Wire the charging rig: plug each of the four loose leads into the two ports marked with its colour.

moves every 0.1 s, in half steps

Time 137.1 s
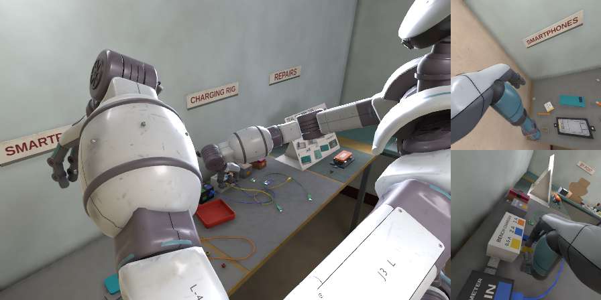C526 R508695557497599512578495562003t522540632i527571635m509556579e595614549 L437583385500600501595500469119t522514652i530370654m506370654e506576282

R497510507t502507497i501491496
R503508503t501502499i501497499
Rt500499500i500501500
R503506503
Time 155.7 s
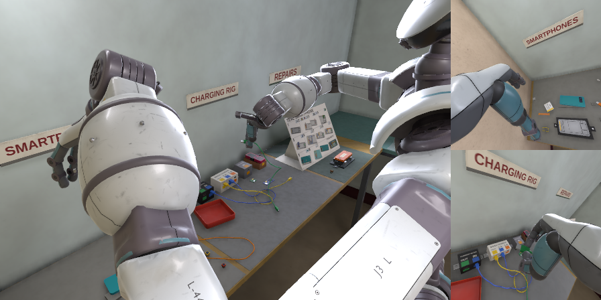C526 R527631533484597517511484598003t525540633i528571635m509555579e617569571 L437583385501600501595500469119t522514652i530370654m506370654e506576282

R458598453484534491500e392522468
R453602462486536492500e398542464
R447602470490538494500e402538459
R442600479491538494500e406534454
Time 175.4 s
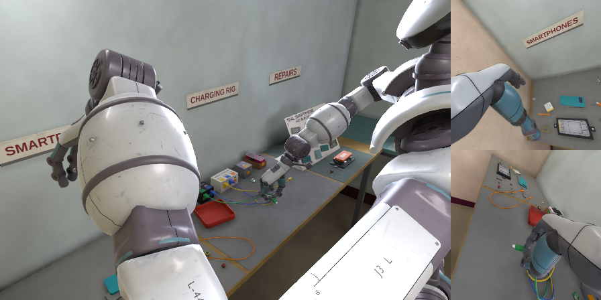C526 R554691524500600499405499469000t525548633i528566634m509555579e668576570 L437583385500600501595500469119t522514652i530370654m506370654e506576282

R476466473499542502500t500505498i501495498
R472468474499542502500t500506497i501494497m500500499
R468468477499542502500t500507497i501493497
R467474476499542502500t500508496
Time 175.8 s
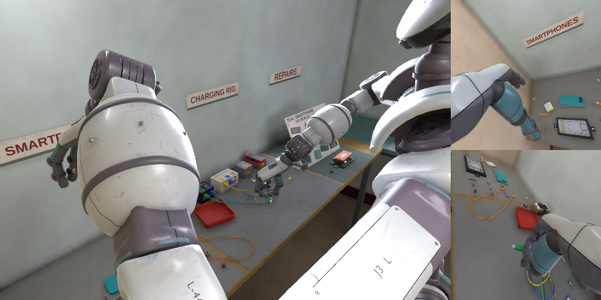C526 R548684518498600499400498502000t525548633i528565635m509555578e667581570 L436583385501600501595500469119t522514652i530370654m506370654e506576282

R464476472500542500500i501493496
R461482474500542500500t501509496
R457484472500540500500i502492496
R457488474500540500500
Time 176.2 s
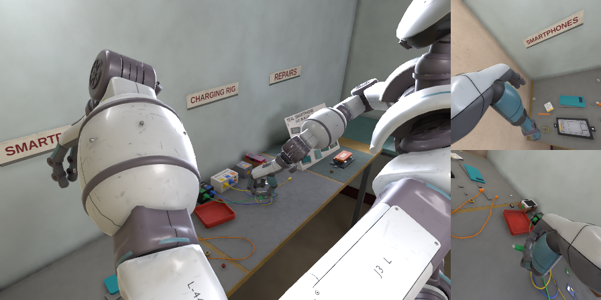C526 R540680513497600499405498530000t525548633i528565635m509555578e658589569 L437583385501600501595500469119t522514652i530370654m506370654e506576282

R457488474500540500500
R456488476502542501500
R455488473502542501500
R455490473500542500500e412550482
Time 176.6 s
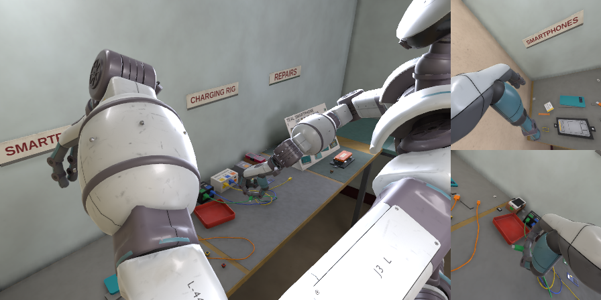C526 R532677509496600500415497553000t525548634i529565635m509555578e644599567 L437583385501600501595500469119t522514652i530370654m506370654e506576282

R456492476500540500500e409546479
R453490477501540498500
R454492475501540498500
R451494476501540498500e403536468
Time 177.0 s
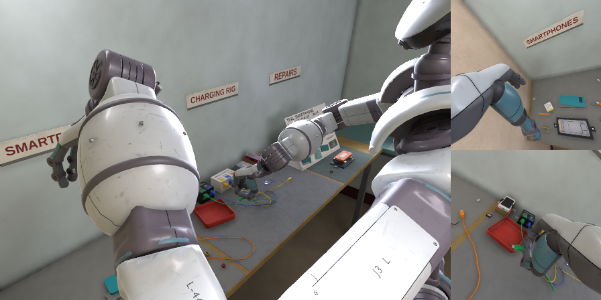C526 R523675504496600500434497575000t525548634i529565635m509555578e627609562 L436583385501600501595500469119t522514652i530370654m506370654e506577282

R451496478502540501500e404530466
R450496480502542501500e406532460
R452502481501542498500e413540452
R449502482501540498500e417538449
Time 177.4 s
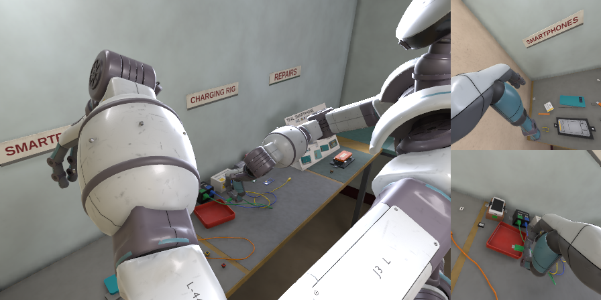C526 R512674500495600501462497592000t525548634i529565635m509555578e610616554 L436583385501600501595500469119t522514652i530370654m506370654e506577282

R447502483500540500500e420536446
R446506485502540501500e424534444
R445508487502542501500e418512452
R445510487502540501500e403466468
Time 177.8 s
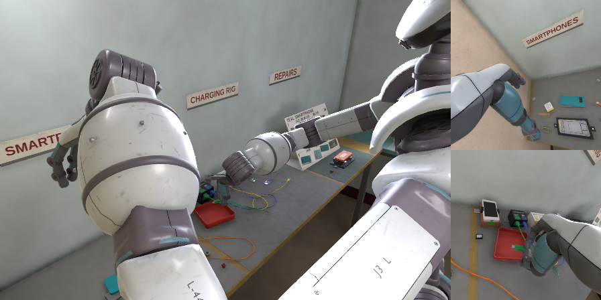C526 R501675497495600503490497599000t525548634i529565635m509555578e594621544 L437583385501600501595500469119t522514652i530370654m506370654e506576282

R444510488500540500500e394434479
R443508492500540500500e398428474
R443510492500542500500e406444465
R444510490500542500500e416458456
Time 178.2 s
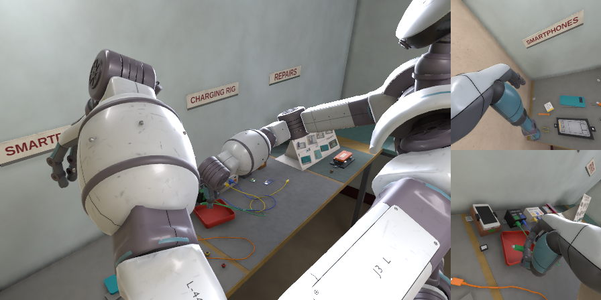C526 R489678495495600505519496598000t525548634i529565635m509555578e574609538 L436583385501600501595500470119t522514652i530370654m506370654e506576282

R445512491500540500500e424470452
R450512495500540500500e437478453
R459518501500540500500e449488456
R470524505501542503500e463496459
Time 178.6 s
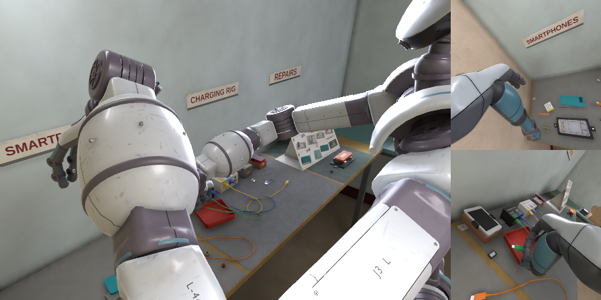C526 R480681494497600506546496589000t525548634i529565635m509555578e561605529 L436583385501600501595500469119t522514652i530370654m506370654e506577282

R478526511501540503500e471502465
R488528514500540500500e480508470
R493532519500540500500e485516473
R493536523500540500500e490520472
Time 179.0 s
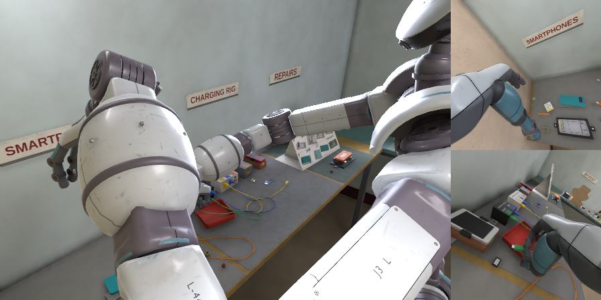C526 R478687498498600508569496572000t525548634i529565635m509555578e556606522 L437583385501600501595500469119t522514652i530370654m506370654e506577282

R490534524499538502500e490520470
R484534530500530500500e488516471
R473532535502520501500e481508471
R472526532502512501500e483504474
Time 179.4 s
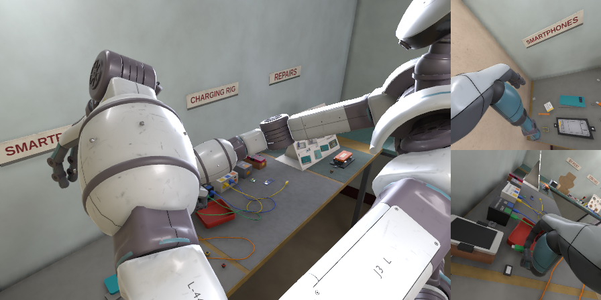C526 R474694504500600508582496557000t525548634i529565635m509555578e553609516 L437583385501600501595500469119t522514652i530370654m506370654e506577282

R475516524e488498482
R486506514e495496491
Rt500507497i500494497
R500500500t500506497
